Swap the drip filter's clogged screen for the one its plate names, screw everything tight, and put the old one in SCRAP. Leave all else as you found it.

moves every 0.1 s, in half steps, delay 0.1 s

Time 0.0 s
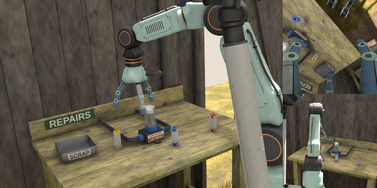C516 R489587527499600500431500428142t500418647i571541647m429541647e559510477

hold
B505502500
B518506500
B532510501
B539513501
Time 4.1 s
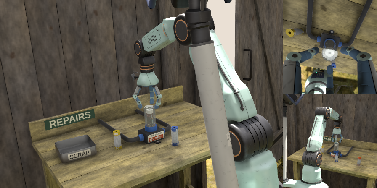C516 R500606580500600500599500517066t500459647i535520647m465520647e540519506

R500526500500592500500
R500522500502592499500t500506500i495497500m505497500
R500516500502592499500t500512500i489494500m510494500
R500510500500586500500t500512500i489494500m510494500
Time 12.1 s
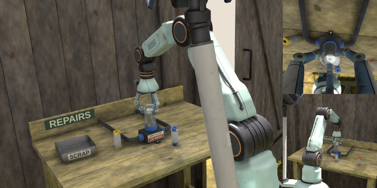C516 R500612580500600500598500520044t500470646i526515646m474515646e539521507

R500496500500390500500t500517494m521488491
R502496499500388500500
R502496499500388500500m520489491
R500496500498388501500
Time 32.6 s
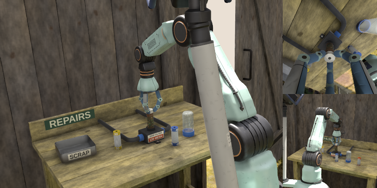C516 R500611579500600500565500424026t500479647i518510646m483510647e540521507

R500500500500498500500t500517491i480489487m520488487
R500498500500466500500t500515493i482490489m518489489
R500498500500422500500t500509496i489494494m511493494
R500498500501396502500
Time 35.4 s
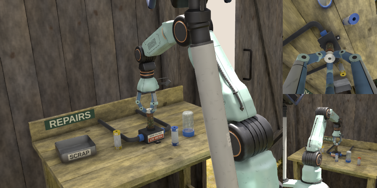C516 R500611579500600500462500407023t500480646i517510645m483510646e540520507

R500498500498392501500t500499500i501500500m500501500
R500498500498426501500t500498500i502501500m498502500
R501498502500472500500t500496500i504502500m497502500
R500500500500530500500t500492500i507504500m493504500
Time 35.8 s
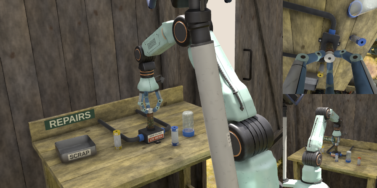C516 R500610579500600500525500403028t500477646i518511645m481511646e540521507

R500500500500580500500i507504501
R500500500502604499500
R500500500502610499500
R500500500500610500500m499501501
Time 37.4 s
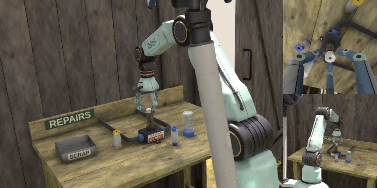C516 R500610579500600500470500595044t500470646i526515646m474515647e540521507

R500500500502610499500
R500500500500610500500
R500500500500612500500
R500500500500610500500
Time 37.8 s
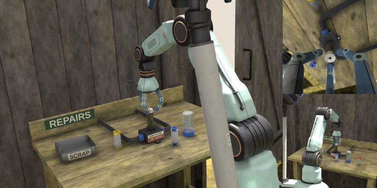C516 R500610579500600500550500587044t500470646i526515646m474515647e540521507

R500500500502608499500
R500500500502612499500
R500500500500610500500
R500500500500610500500
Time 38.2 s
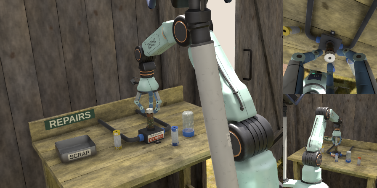C516 R500610579500600500598500522044t500470646i526515646m474515647e540520507

R500500500500610500500t500501501i499499501m503498500
R500500500502610499500t500511501i490495501m511494500
R500500500501610497500i490494500m511494499
R500500500500576500500t500502499i497498499m503498499
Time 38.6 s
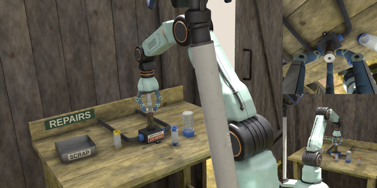C516 R500610580500600500582500443032t500476647i521512647m480512647e540520507

R500500500500534500500t500506497i493496496m508495496
Rt500511495i487493493m513491493
Ri487493494m514491493
R500500500500498500500
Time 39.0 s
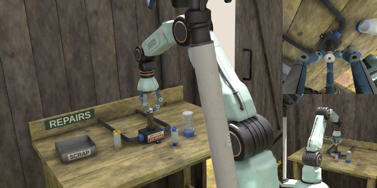C516 R500611579500600500565500424024t500479646i517510645m483510646e540521507

R500498500500466500500
R500498500500422500500
R500498500498396501500t500510496i488493494
R500498500498392501500t500511495i486492493m515491492
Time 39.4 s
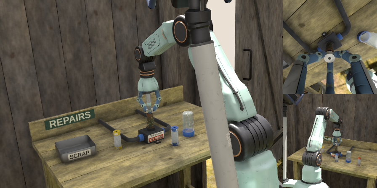C516 R500610579500600500589500454024t500479646i517510646m483510646e540520507

R500498500500388500500t500513494i484491492m517490491
R500498500501388502500t500514494i483490491m518489490
R500498500498390501500
R500498500498388501500
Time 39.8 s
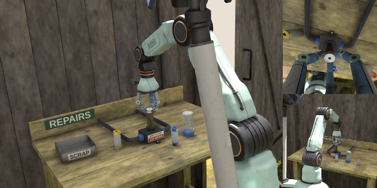C516 R500610580500600500594500535023t500480646i517509646m484510646e540520507

R499498498500388500500
R499498498500390500500
R500498500498390501500
R502498499498388501500
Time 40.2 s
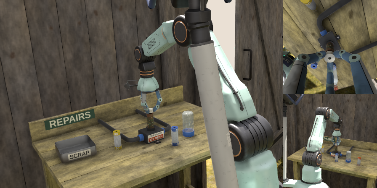C516 R500610580500600500538500593023t500480646i517510646m484511646e540520507

R502498499500388500500
R501498497500390500500
R501496497498390501500
R502496499498388501500
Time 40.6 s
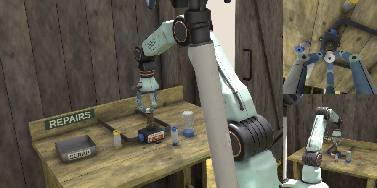C516 R500610580500600501456499590023t500480646i517510646m484511646e540520507

R502496499500390500500
R502496499500390500500
R502496499500388500500
R502496499500388500500
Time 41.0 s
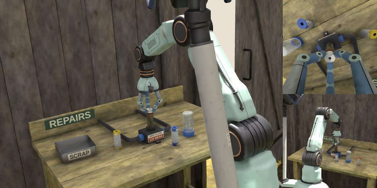C516 R500610580500600500404500528023t500480646i517510646m484511646e540520507

R502496499500388500500
R502496499500390500500
R502496499500390500500
R502498499500390500500
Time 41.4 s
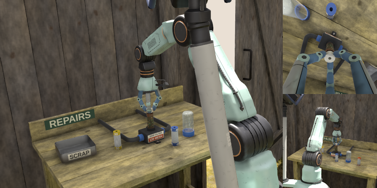C516 R500610579499600500415500448023t500480646i517510646m484511646e540520507

R500500500500390500500
R500500500500390500500
R500498500500390500500
R500498500500392500500
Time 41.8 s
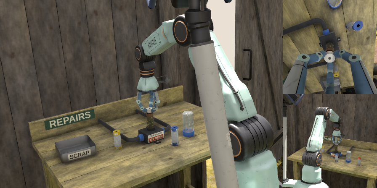C516 R500610579500600500481500402023t500480646i517509646m484511646e540520507

R500500500500422500500
R500500500500468500500
Rt500513494i483491491m517489490
R500500500500500500500t500509496i488494494m512491493
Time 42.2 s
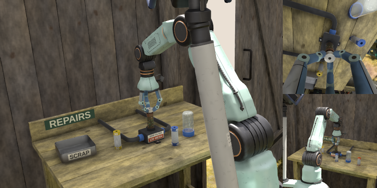C516 R500610579500600500527500404023t500480646i517509646m484511646e540520507

hold
R500488500
R500472500
R499462485500520500500
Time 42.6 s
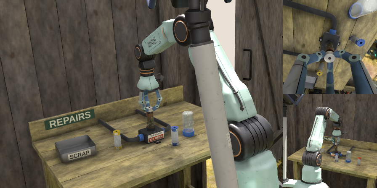C516 R500608579500600500527500404024t500479646i517510646m483510646e540520506

R497464467500550500500
R496476440499578498500m513492493
R495494417499596498500t500512495i486492493m515491492
R494518413500604500500t500513494i484491491m517490490
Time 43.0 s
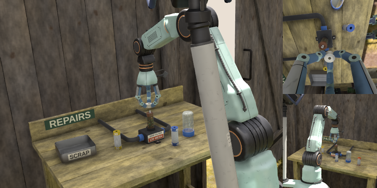C516 R500602570500600500484500401024t500479646i517510646m483510646e542516500

R494540422500608500500t500514494i483491491m518489490
R494560434500608500500
R496574444500608500500
R496578453500608500500
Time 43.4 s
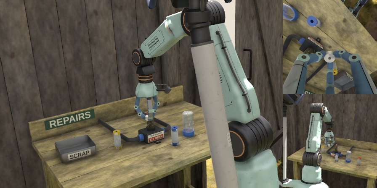C516 R498612554500600501418500443023t500480646i517509646m484510646e545512491

R497574459500608500500
R499568471500608500500
R501564483500608500500
R502560493500596500500
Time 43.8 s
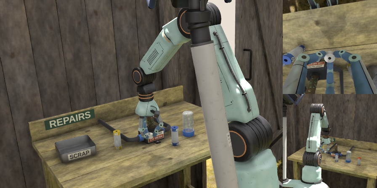C516 R498628546500600500402500521023t500480646i517509646m484510646e542513492

R501560497500580500500
R500550500500552500500
R500534500501520502500
R500518500t500511495i486493493m514491492
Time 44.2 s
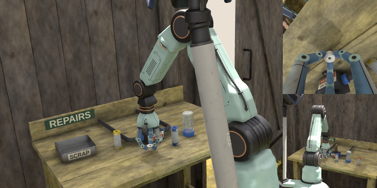C516 R498640546501600500424500565023t500480646i517509646m484510646e538516497

R500506500500500500500t500509496i488494494m512492494
hold
hold
R500500500
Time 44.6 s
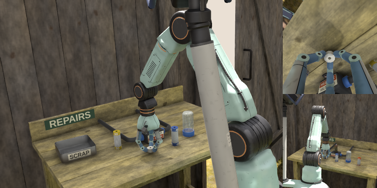C516 R498641546500600500424500565024t500479646i517509646m484510646e537517498

R500504500
R500508500
R500510500
R500510500
R500508500
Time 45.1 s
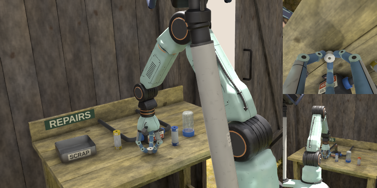C516 R498643546500600500424500565024t500479646i517509646m484510646e536518499

R500508500
R500510500
R500500500t500511495i487494494m513491493
Rm514491493
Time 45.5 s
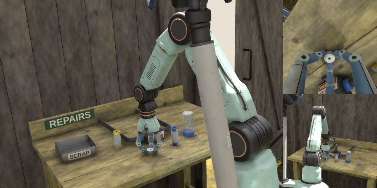C516 R498644546500600500424500565024t500479646i517509645m484510646e536518500

hold
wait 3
R499500498t500507497i491495496m509494495
R499498498500502500500t500502499i498499499m502499499
R500498500t500498500i501501500m499501500
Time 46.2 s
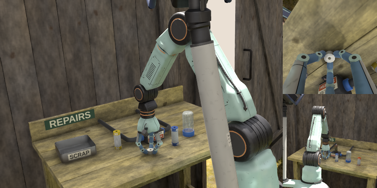C516 R498644546500600500424500565024t500479646i517510646m483510646e536518499

R500494500500498500500t500497500i503502500m497502500
R500480500t500494500i506503500m494503500
R500462500t500492500i508504500m492504500
R501436504t500495500m494503500
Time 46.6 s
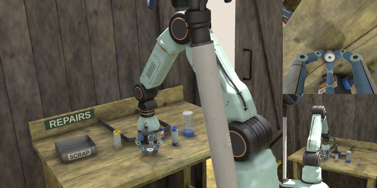C516 R498642545500600500424500565032t500475646i520511646m480512646e537517498

R501414508
R500406519
R501408534
R503412546500492500500
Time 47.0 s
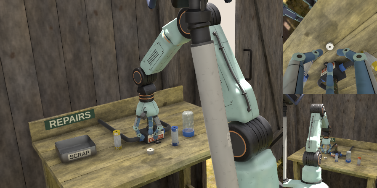C516 R498624547500600500424500565044t500470646i526515646m474515646e543512492

R503416552500478500500
R504430560500462500500
R505448570499448498500
R504472581499442498500
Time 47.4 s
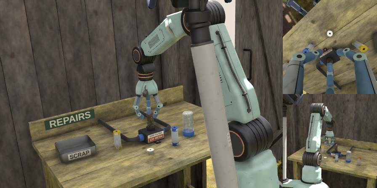C516 R499606558499600500415499552044t500470646i526515646m474515646e545512492

R506492587500442500500
R506514572500442500500
R504530554500442500500
R501546529500442500500
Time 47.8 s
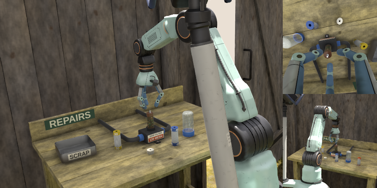C516 R500604576500600500401500510044t500470646i526515646m474515646e541518503

R500556513501440502500t500505500i496498500m505497500
R501548502501442502500t500511500i491495500m510494500
R500534500501446502500t500511500i491495500m510494500
R500516500502468499500t500504500i493497500m503498500
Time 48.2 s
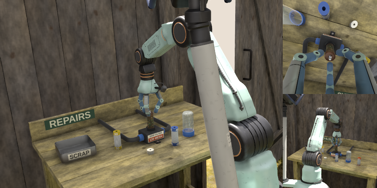C516 R500614580500600499406500467035t500475646i523513646m478513647e539522508

R499504498502488499500t500505498i493496497m508495496
R499500498500498500500t500512494i484490491m518490490
Rt500520489i476486484m527486483
Rt500521489i476486484m527486482
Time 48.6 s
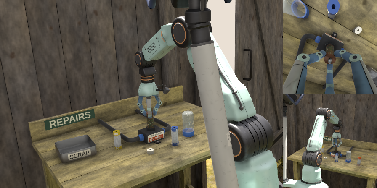C516 R500616580500600500412500453025t500480646i518510646m482510646e539522508

Rt500520489i475486484m527485482
R500494500t500520489i475486483
R500488500t500521488i474485482m527484481
R500480500t500522487i472484480m529483479
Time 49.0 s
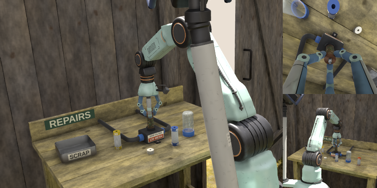C516 R500616580500600500412500453024t500481645i518510645m483510646e539522509

R502466499t500523486i471484479m530482478
R500450500
R500420500t500523487
R500400500
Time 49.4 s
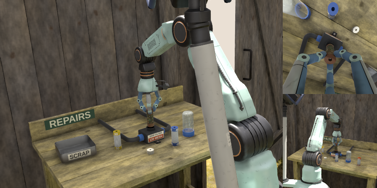C516 R500610580500600500412500453023t500481645i518510645m483510646e540521507

R499396498
R493410498
R477430493
R454464484
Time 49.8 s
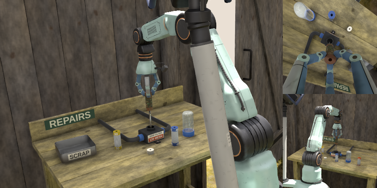C516 R500590579500600500412500453023t500481645i518510645m483510646e542518504

R429508478500496500500
R412528471500492500500
R404534467500488500500
R404536465500486500500
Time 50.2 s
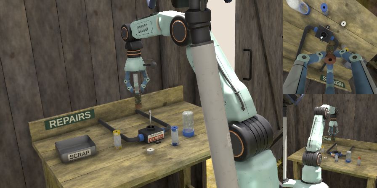C516 R486588575500600500413500451023t500481645i518510645m483510646e536520504

R404538465498484501500
R404538467498482501500
R407538468501484502500
R404538467501484502500
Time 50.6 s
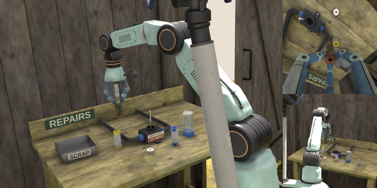C516 R465596567501600500420501441023t500481645i518510645m483510646e525527506

R402538466501484502500
R404538467501482502500
R406538467498482501500
R406540467498484501500
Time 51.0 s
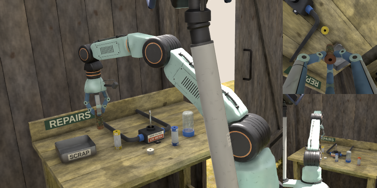C516 R444604560501600500428501431023t500481645i518510645m483510646e513538508

R421544472501484502500
R438550479501484502500
R464560487501484502500t500522487m529481478
R486564496501482502500
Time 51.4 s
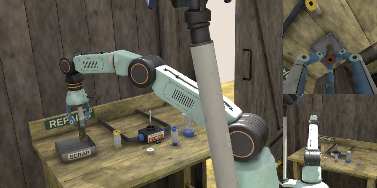C516 R426614554501600500437500422023t500481645i518510645m483510646e500555508

R497552499501482502500
R500536500500484500500
R500518500
hold
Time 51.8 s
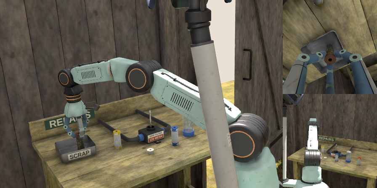C516 R424625553500600500447500415023t500481645i518510645m483510646e498557508

hold
hold
hold
R500504500
R500508500
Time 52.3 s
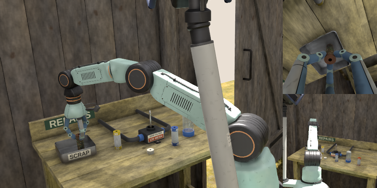C516 R424626553500600500448500415023t500481645i518510645m483510646e498557508

R500510500
R500510500
R500508500
R500500500
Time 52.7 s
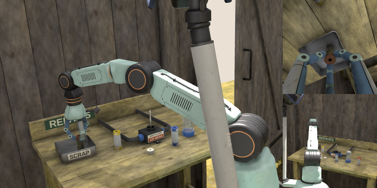C516 R424627553500600500448500415023t500481645i518509645m483510645e498557508

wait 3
R500500500
hold
Rt500514493i481490490m519488489
Rt500502499i496498499m504498499
Rt500498500i501501500m499501500
Rt500497500i503502500m497502500
R500494500t500493500i506504500m493504500
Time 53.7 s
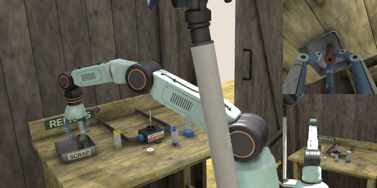C516 R424627553500600500448500415027t500479645i519510646m482510646e498557508

R500474500t500492500i507505500m492505500
R505454502t500494501i505504501m494503501
R516444505
R537444510
